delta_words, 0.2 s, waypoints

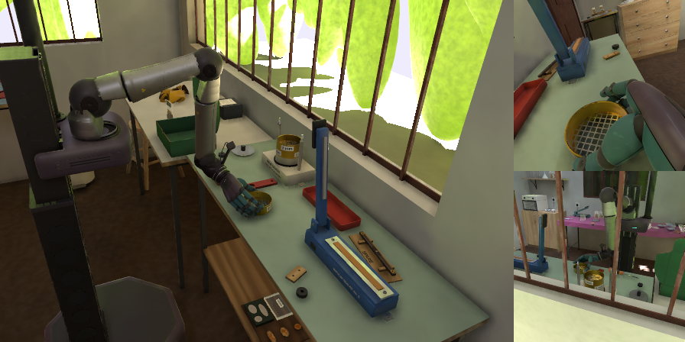R 28 770 1142, 81 58 1, 10 -12 -99, 96, tips 20 -8 123, 22 108 123, 4 101 123, -13 97 123, -29 112 97. Base. Camera 803, 2 50 87, 100 -3 0

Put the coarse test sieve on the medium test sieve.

R up 8 away 1 close 14t499513502i500502499m500494500r501495501l500500500
